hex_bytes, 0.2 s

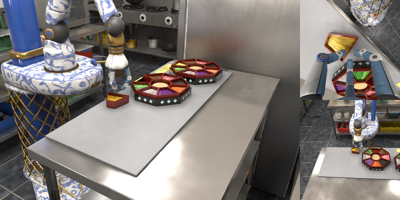R -133 472 1061, 0 100 0, 34 0 94, 22, tips 0 -20 147, 17 10 147, -16 9 147. Base. Camera 549, 0 45 89, 100 0 0

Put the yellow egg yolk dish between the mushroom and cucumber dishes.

8017FF8B8800800800E248008397FF7D67DE7FF8297EA7FE800800800
